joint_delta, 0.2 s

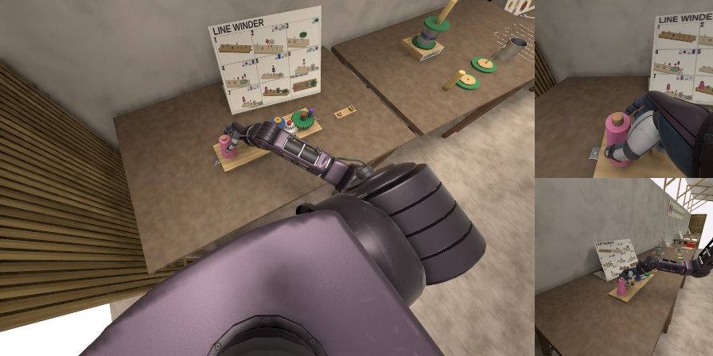R joints 11 33 -28 109 24 -48 70, 503 -99 91, 21 64 -74, 95 -31 0, 36, tips 13 6 104, 13 71 106, 6 37 55, -8 35 47, -19 35 43. Torso joints 755. Base. Head -30 66. Camera 102 -32 632, 35 -20 -91, -50 -87 0

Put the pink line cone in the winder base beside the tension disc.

R500500500500500500500504t500498500i500503500m500500505r500499505l501498504 B500500500
